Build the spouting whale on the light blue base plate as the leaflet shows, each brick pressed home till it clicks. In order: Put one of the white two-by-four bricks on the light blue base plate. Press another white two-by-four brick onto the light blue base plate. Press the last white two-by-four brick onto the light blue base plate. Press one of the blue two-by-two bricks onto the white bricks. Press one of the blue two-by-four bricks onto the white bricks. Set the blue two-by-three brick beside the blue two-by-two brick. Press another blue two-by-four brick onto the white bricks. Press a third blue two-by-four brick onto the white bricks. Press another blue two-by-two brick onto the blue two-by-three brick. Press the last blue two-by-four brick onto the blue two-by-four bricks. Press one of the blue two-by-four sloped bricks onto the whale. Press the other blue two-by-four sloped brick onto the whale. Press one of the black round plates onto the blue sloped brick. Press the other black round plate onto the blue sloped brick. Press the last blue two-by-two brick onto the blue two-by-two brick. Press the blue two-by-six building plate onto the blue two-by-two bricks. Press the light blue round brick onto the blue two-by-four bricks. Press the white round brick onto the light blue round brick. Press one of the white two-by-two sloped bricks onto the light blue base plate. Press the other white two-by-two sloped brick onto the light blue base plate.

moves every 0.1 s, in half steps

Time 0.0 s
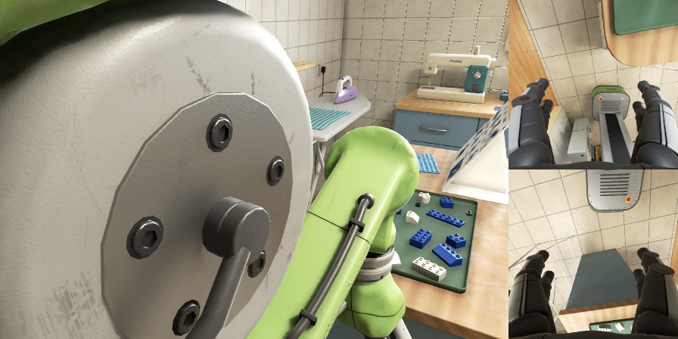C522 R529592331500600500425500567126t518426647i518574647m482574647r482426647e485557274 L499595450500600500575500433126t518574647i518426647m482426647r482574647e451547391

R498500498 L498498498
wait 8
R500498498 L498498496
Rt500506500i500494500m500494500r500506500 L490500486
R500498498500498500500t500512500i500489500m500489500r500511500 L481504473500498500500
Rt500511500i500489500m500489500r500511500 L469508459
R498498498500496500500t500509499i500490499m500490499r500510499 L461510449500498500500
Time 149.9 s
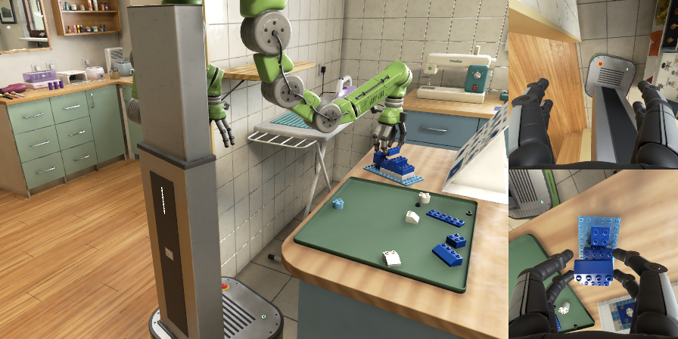C522 R621607576499600499582501558057t519463647i518537647m482538647r482462647e554570546 L461612618500600500580500441126t518574647i518426647m482426647r482574647e408570566

R507506520502514498500m500492499r500507499
R500500504
Rr500508499
R498498498500500500500
R500498498
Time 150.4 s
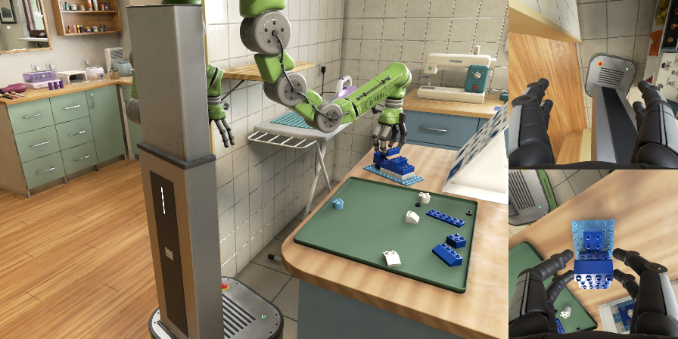C522 R622608577500600500584500555057t519463647i518537647m482538647r482462647e555570548 L461612618500600500580500441126t518574647i518426647m482426647r482574647e408570566

Rm500491499
Re488470494
Rr500509499
R496498496
hold
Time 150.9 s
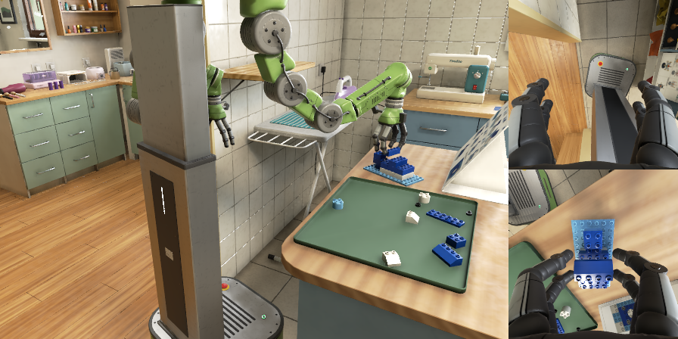C522 R622608577500600500584500555057t519463647i518537647m482538647r482462647e555570547 L461612618500600500580500441126t518574647i518426647m482426647r482574647e408570566

hold
Rm500490499
Rr500510499
hold
R498504498
R498516500
R500522500m500490499
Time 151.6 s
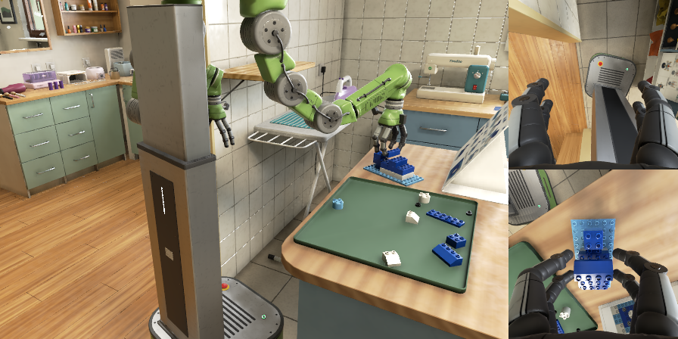C522 R622609577500600500584500555057t519463647i518537647m482538647r482462647e555571547 L461612618500600500580500441126t518574647i518426647m482426647r482574647e408570566

R500518500
R498512498r500511499
R498508498m500489499
R496508498
R498506498
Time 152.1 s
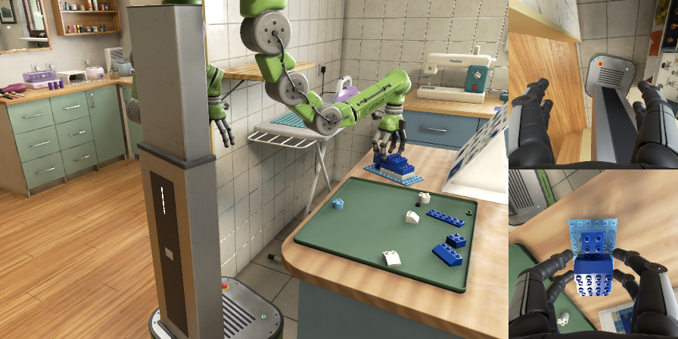C522 R622613577500600500584500555057t519463647i518537647m482538647r482462647e554572547 L461612618500600500580500441126t518574647i518426647m482426647r482574647e408570566

R498504498r500511498
R498502500
hold
R498500498m500488498
R500500498
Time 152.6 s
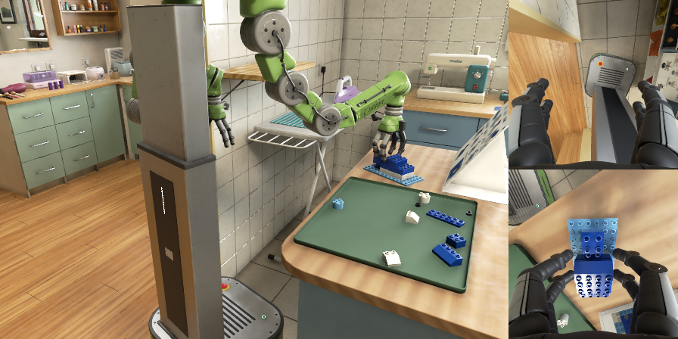C522 R622614576500600500584500555057t519463647i518537647m482538647r482463646e554573547 L461612618500600500580500441126t518574647i518426647m482426647r482574647e408570566

R500500500r500511498
hold
R496500500r500512498
Rr500513499
R496502498
R496500498t500494500i500506500m500495499r500506500
R498498498t500492500i500508500m500498500r500503500
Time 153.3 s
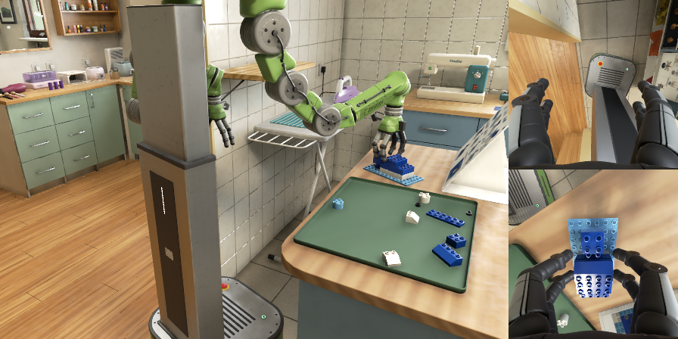C522 R622614576500600500584500555060t518462647i518538647m482538646r482463647e554573547 L461612618500600500580500441126t518574647i518426647m482426647r482574647e408570566

Rm500499500r500501500
R500498500m500499500r500499500
Rm500501500r500499500
R498498500m500502500r500498500
Rm500503500r500498500
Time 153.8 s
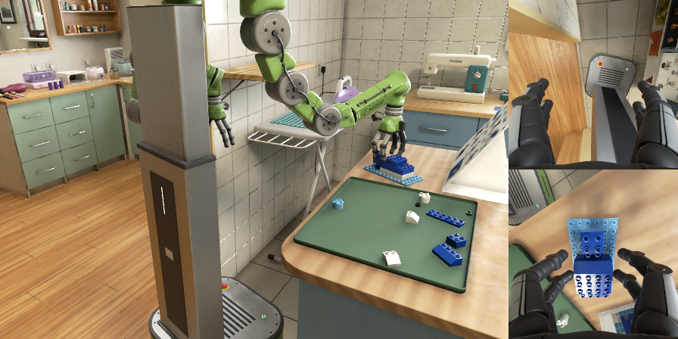C522 R622614576500600500584500555073t518456647i518544647m482540646r482460647e554573547 L461612618500600500580500441126t518574647i518426647m482426647r482574647e408570566

R498490500m500505500r500497500
R498476500r500496500
R494472494500490500500m500503500
R490484482500470500500
R489494474500458500500
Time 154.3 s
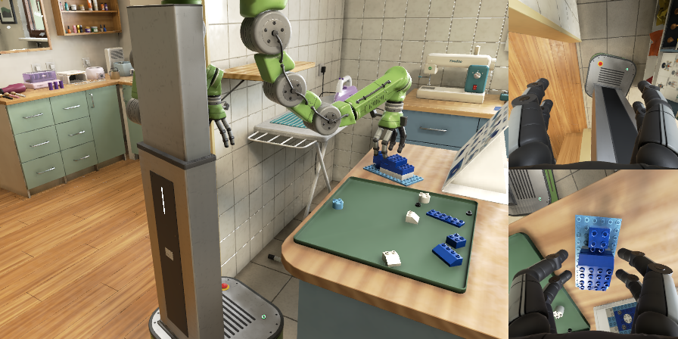C522 R621610574500600500575500567073t518455647i518544647m482544647r482456647e554572546 L461612618500600500580500441126t518574647i518426647m482426647r482574647e408570566

R489496472500454500500r500499500
R489496472500454500500
R487498472500452500500
R487500472500448500500
R487500472498448500500e484492486 Le500502500
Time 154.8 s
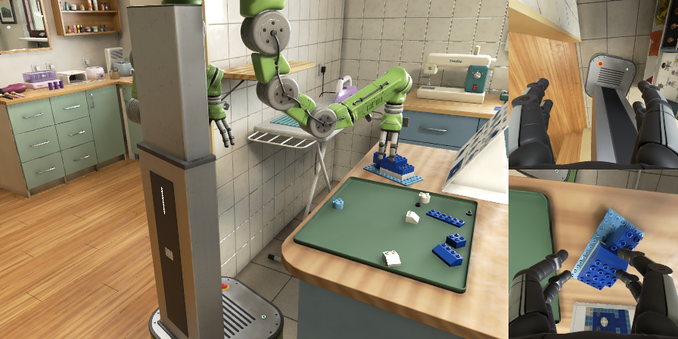C522 R618610566500600500537500593073t518455647i518544647m482544647r482456647e550573542 L461612618500600500580500441126t518574647i518426647m482426647r482574647e408570566

R489498476498458500500
R492498486500476500500
R496502494500490500500
R498508498
R498514500
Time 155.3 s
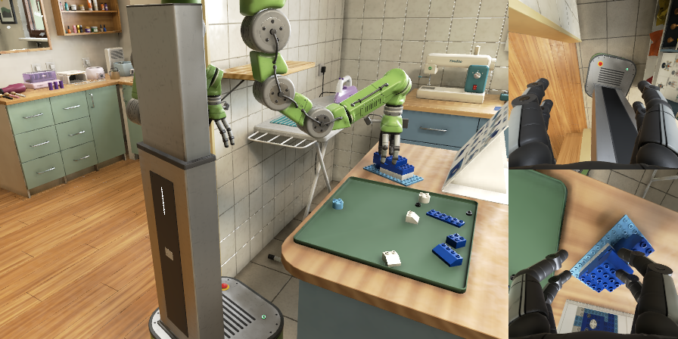C522 R617611564500600500521500598073t518455647i518544647m482544646r482456647e548572540 L461612618500600500580500441126t518574647i518426647m482426647r482574647e408570566

R498516500500500500500
R498522498
R498530498m500502501
R498536498
R498540498
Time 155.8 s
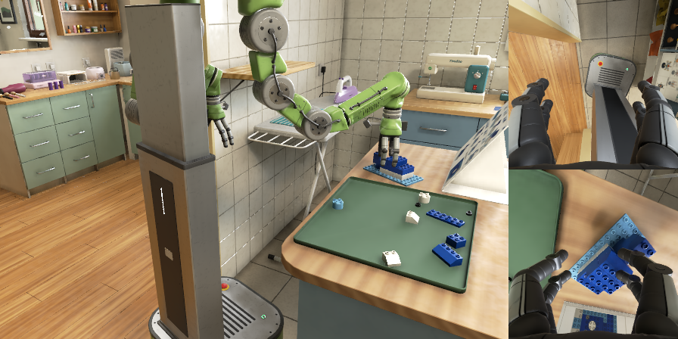C522 R617613564503600502520497598073t518455647i518544647m482544644r482456647e547574540 L460612618500600500580500441126t518574647i518426647m482426647r482574647e408570566

R498546498m500502503
R498554498m500502504
R498556496m500503505
R498556496m500504506
R498534496m500504507
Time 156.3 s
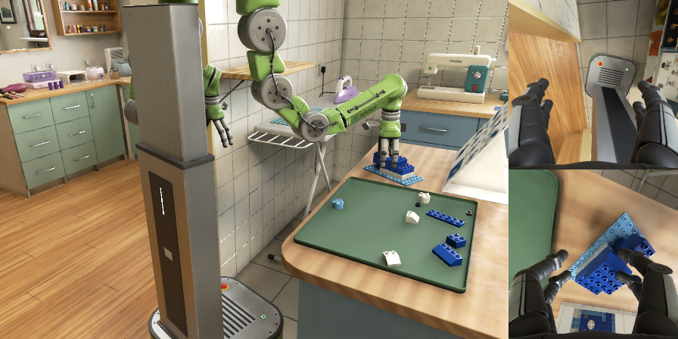C522 R618614564506600505520494598073t518455647i518544647m482543642r482456647e546576539 L459612618500600500580500441126t518574647i518426647m482426647r482574647e408570567

R498494496m500504508
R498478500
R500484504m500502503
Rm500499500
Rm500497497
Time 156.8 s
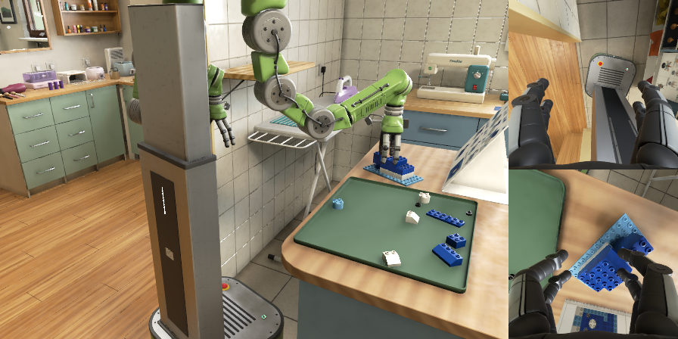C522 R618611564500600500521500598073t518455647i518544647m482547650r482456647e548573540 L461612618500600500580500441126t518574647i518426647m482426647r482574647e408570566

hold
hold
R500494486500496500500t500499500i500501500r500499500 Le502512502
R499488468500492500500
R497486446500490500500
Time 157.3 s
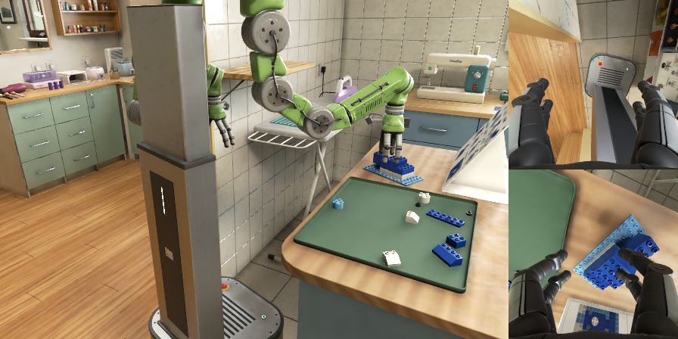C522 R617609559500600500517500599074t519455647i518545647m482545647r482455647e547572539 L461612618500600500580500441126t518574647i518426647m482426647r482574647e408572567

R494488426500490500500
R492492406500490500500
R493494394500490500500
R495496390498490500500
R495500390498490502500
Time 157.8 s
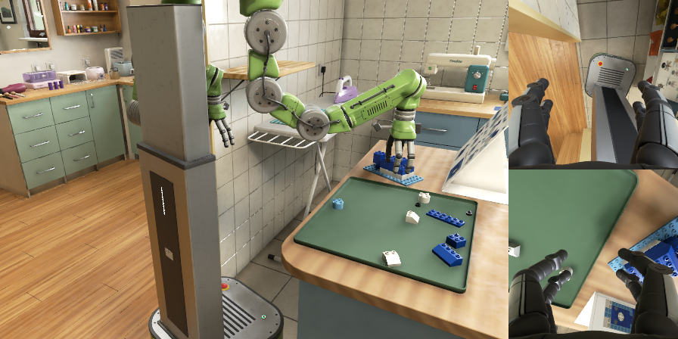C522 R616607532500600500507500600074t518455647i518545647m482545647r482455647e544571529 L461612618500600500580500441126t518574647i518426647m482426647r482574647e408572567

R495502390498490502500
R493502392498490500500
R493502392498490500500
R493504390498490500500
R495504390498490500500
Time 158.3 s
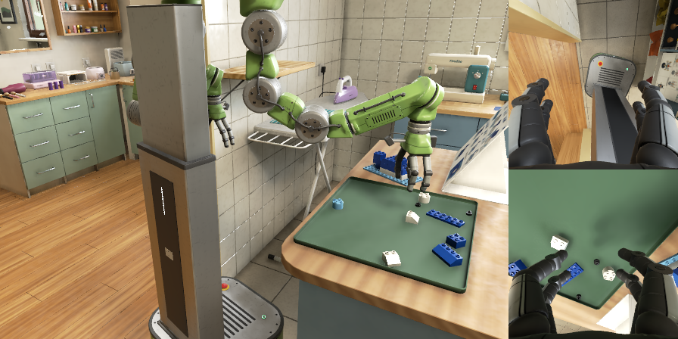C522 R615609501499600500497500600074t519455647i518545647m482545647r482455647e543569520 L461612618500600500580500441126t518574647i518426647m482426647r482574647e408572567

R495506392498490500500
R493508392500490500500
R495508392498492498500
R495510392498492498500
R493512392498490500500
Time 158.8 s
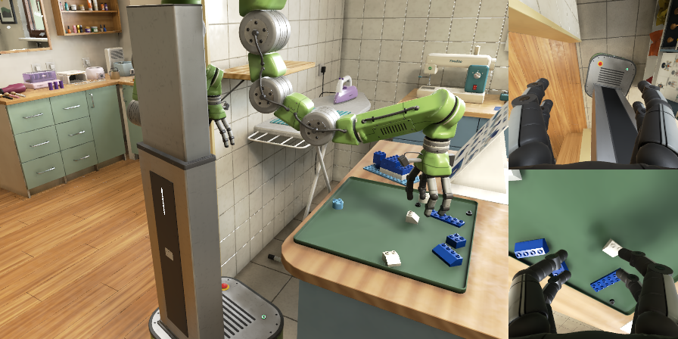C522 R613612471499600501488499599074t518455647i518545647m482545647r482455647e547567508 L461612618500600500580500441126t518574647i518426647m482426647r482574647e408572567

R493512392498490500500
R495514396498490498500
R495518402498490498500
R494520410498490500500
R496520430498492500500
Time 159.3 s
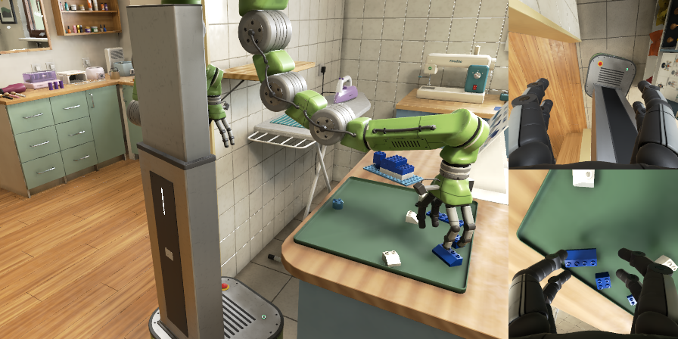C522 R612617443499600501478499598074t518455647i518545647m482545647r482455647e552562493 L461612618500600500580500441126t518574647i518426647m482426647r482574647e408572567

R497518452498494498500
R499510478
R500500496
hold
hold
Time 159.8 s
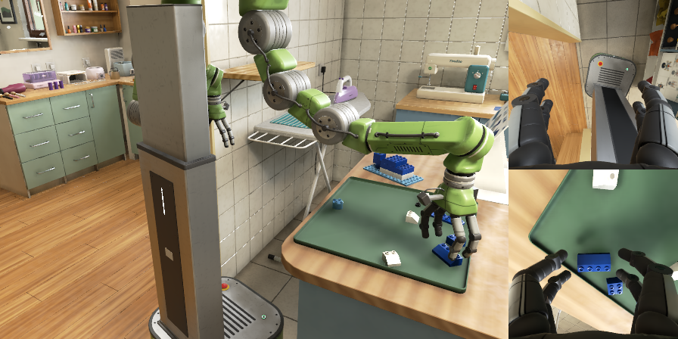C522 R612619439500600500476500597074t518455647i518545647m482545647r482455647e553561489 L461612618500600500580500441126t518574647i518426647m482426647r482574647e408572566

hold
hold
R500500502
R500500504
hold
hold
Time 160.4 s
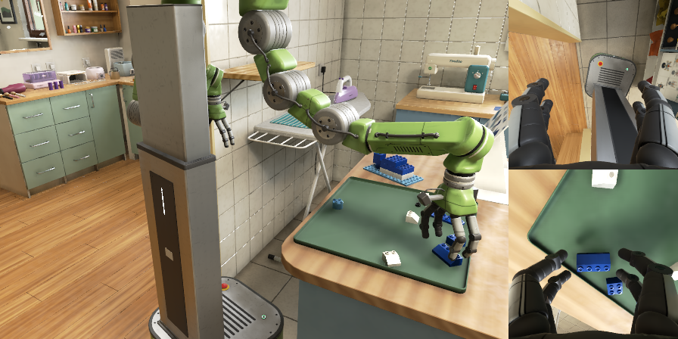C522 R612619439500600500477500597074t518455647i518545647m482545647r482455647e553561489 L461612618500600500580500441126t518574647i518426647m482426647r482574647e408572567

hold
R498510502
R500522502
R500522502
R500516502
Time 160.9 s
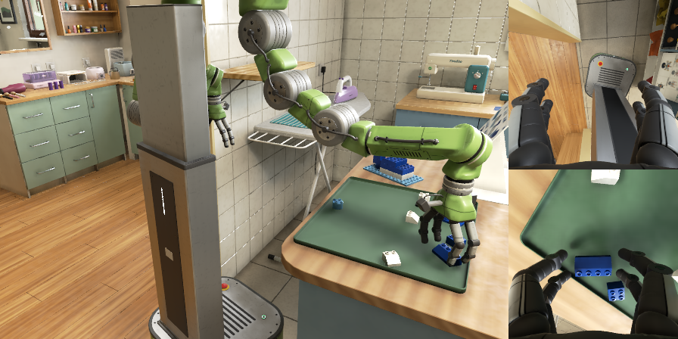C522 R612623439500600500477500597074t518455647i518545647m482545647r482455647e553562489 L461612618500600500580500441126t518574647i518426647m482426647r482574647e408572567

R498510502
R498506502t500503500i500497500m500498499r500503500
R498504502t500505500i500495500m500496499r500505500
Rt500505500i500495500m500496500r500505500
Rt500505500i500495500m500495500r500505500
Rt500501500i500499500m500499500r500501500
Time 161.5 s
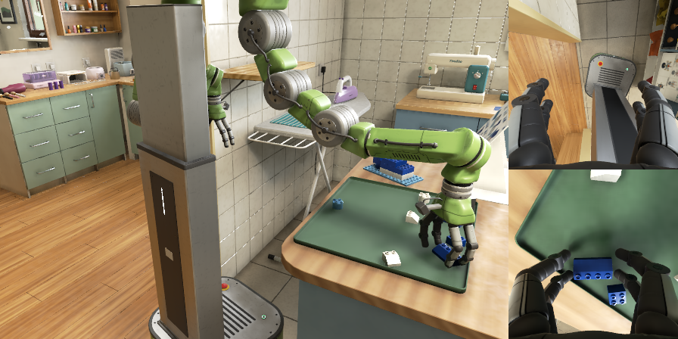C522 R612625439500600500477500597064t518460647i518540647m482540647r482460647e553562489 L461612618500600500580500441126t518574647i518426647m482426647r482574647e408572567

Rt500505499i500493499m500493499r500507499
Rt500502500i500498500m500498500r500502500
R498496502t500504499i500493499m500493499r500507499
R498482502t500500501i500501500m500498500r500502500
R500466506500496500500
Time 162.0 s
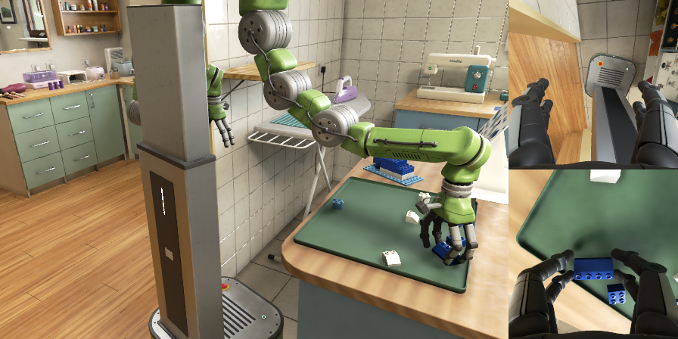C522 R612624439500600500477500597054t518464646i518534646m482538646r482462646e553562489 L461612618500600500580500441126t518574647i518426647m482426647r482574647e408572567

R505460532500480500500m500497501
R510462562500462500500
R514466586500454500500m500496500r500503500
R517470600500454500500
R519474607500454502500r500504500
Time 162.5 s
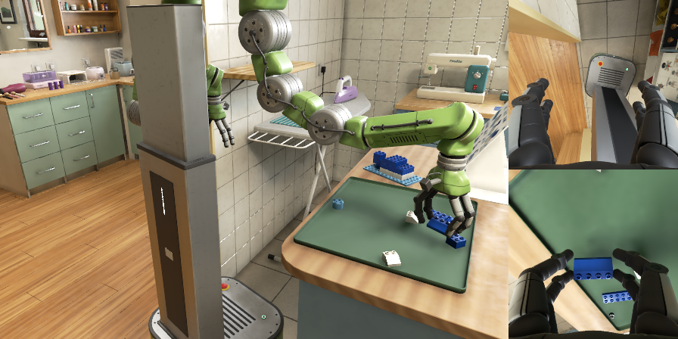C522 R615614457501600500447501585057t518463647i518537646m482538647r482461647e551564499 L461612618500600500580500441126t518574647i518426647m482426647r482574647e408572567

R519478609500452502500m500496499
R519480609502452500500
R519482609502454500500r500505500
R519482607502454500500m500495499
R517484606502454502500m500495500r500506500
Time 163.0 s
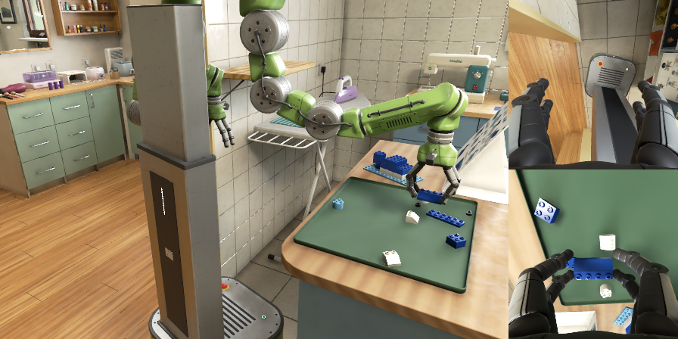C522 R621609486500600499415501553057t518463647i518537646m482538646r482462647e550564512 L461612618500600500580500441126t518574647i518426647m482426647r482574647e408572567

R517486608502454502500
R519488609500454500500
R519488607500454500500
R517490608502454500500m500494499r500506499
R517490608502454500500
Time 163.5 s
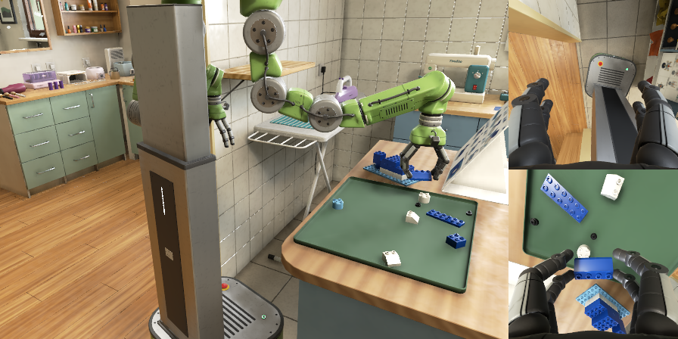C522 R627606516499600499401499511057t518463647i518537646m482538647r482462647e552562523 L461612618500600500580500441126t518574647i518426647m482426647r482574647e408572567

R517492606502454500500m500493499
R519494607502454498500r500507499
R517498606502454498500
R517500602502454500500m500493499
R514504592502454500500
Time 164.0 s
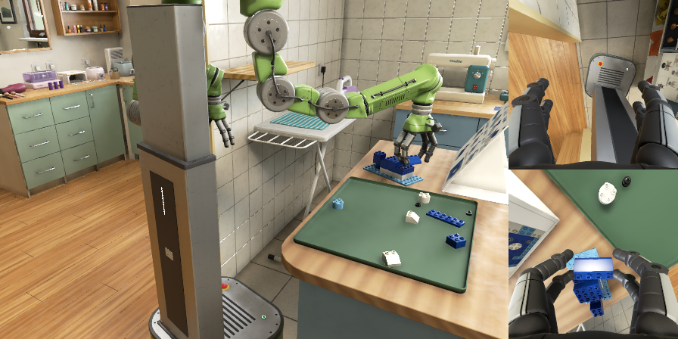C522 R632605546499600499406499467057t518463647i518537646m482538647r482462647e558558535 L461612618500600500580500441126t518574647i518426647m482426647r482574647e408572567

R510506572502460498500m500492499
R507508550502468498500
R503504524500482498500r500508499
hold
hold
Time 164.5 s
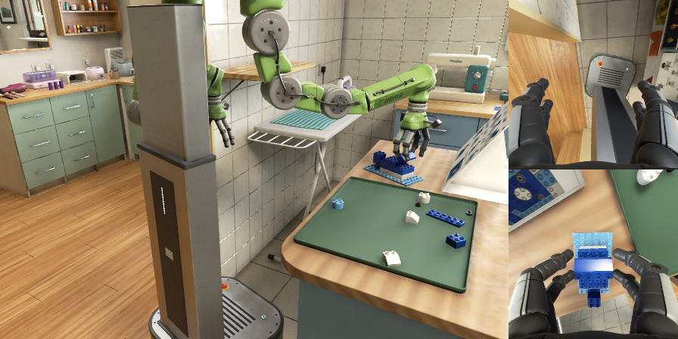C522 R634607558500600499416499445057t518463647i518537646m482538647r482462647e560557540 L461612618500600500580500441126t518574647i518426647m482426647r482574647e408572567

R498498498502500500500m500491499
R498498500
R498504500
R500516500500502500500r500509498
R500522500
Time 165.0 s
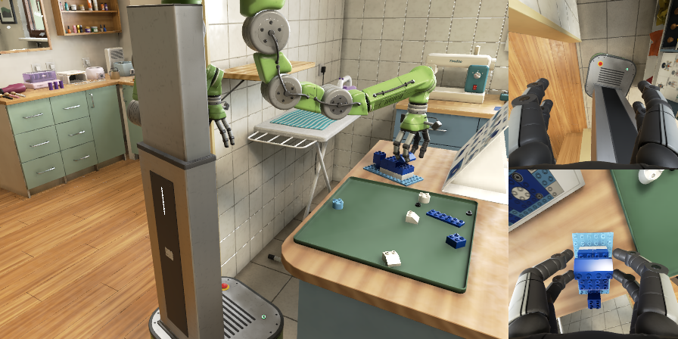C522 R634608557500600500416500445057t518463647i518537646m482538647r482462647e561558540 L461612618500600500580500441126t518574647i518426647m482426647r482574647e408572567

R498520500m500490499
R498512500r500509499
R498508500
R498506500
R496506502
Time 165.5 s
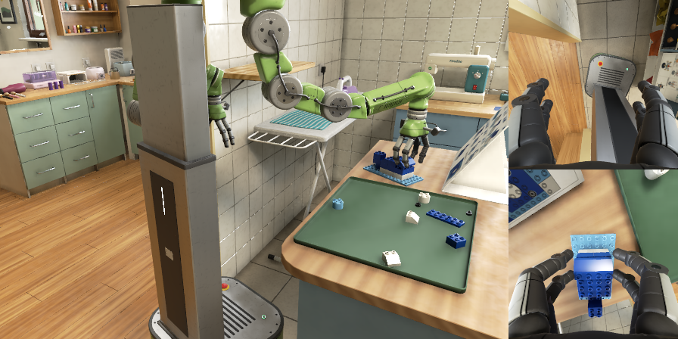C522 R635613558500600500416500446057t518463647i518537646m482538647r482462646e560559540 L461612618500600500580500441126t518574647i518426647m482426647r482574647e408572567

R498504502m500490499
R498502500r500510499
R498500500
R496500500m500489498
hold
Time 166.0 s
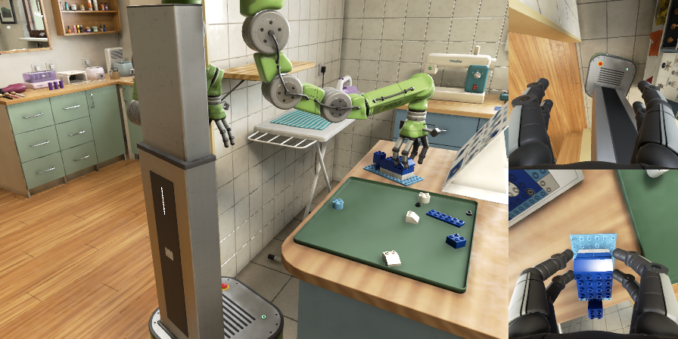C522 R634614558500600500416500446057t518463647i518537646m482537646r482462646e560560540 L461612618500600500580500441126t518574647i518426647m482426647r482574647e408572567

R496500498
Rm500490499r500511499
R498500498m500490499
R500502500r500512499
hold
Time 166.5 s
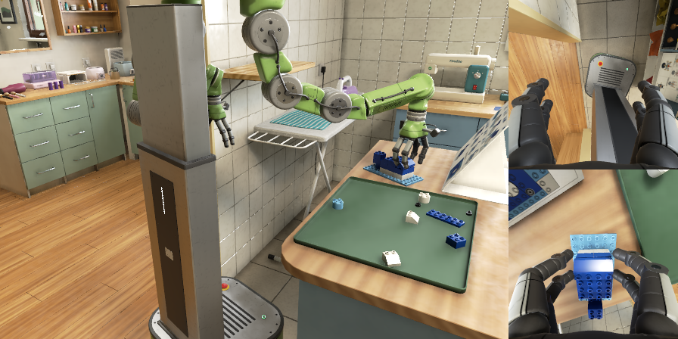C522 R635614558500600500416500446057t518463647i518537646m482537646r482463646e560560540 L461612618500600500580500441126t518574647i518426647m482426647r482574647e408572567

R498500502t500494500i500506501m500495500r500506500
R498500500t500492499i500508500m500499500r500502500
R498498498i500507500m500500501r500501500
Rt500497500m500501500r500499500
Rm500502500r500498500
Rm500502500r500497500
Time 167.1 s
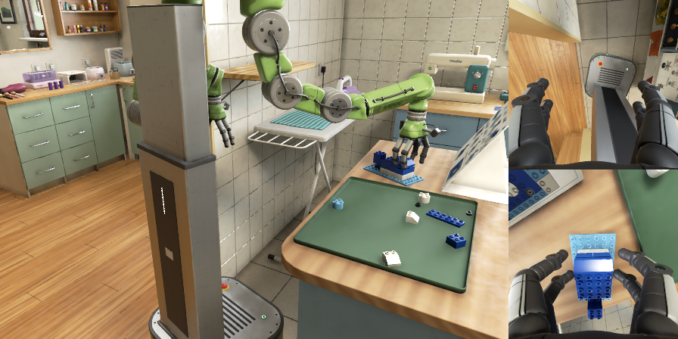C522 R635614558500600500416500446073t518455647i518545646m482540647r482460647e560560540 L461612618500600500580500441126t518574647i518426647m482426647r482574647e408572567

Rm500504500r500496500
Rm500504500r500496500
Rr500497500
R496496500m500502500r500498500
hold
Rr500499500
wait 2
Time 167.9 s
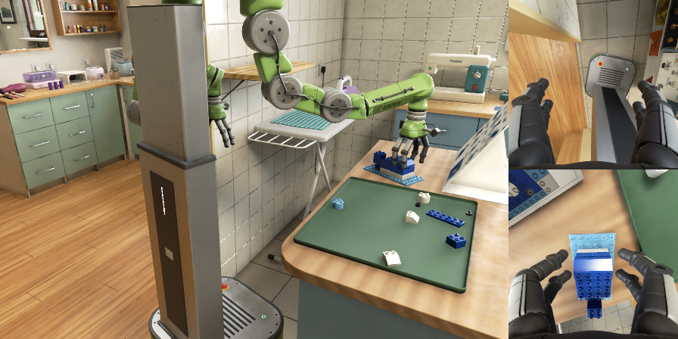C522 R634614558500600500416500446073t519455647i518545646m482544647r482456647e560560540 L461612618500600500580500441126t518574647i518426647m482426647r482574647e408572567

R498486498
R496474496
R482478488
R469488475
R463494467
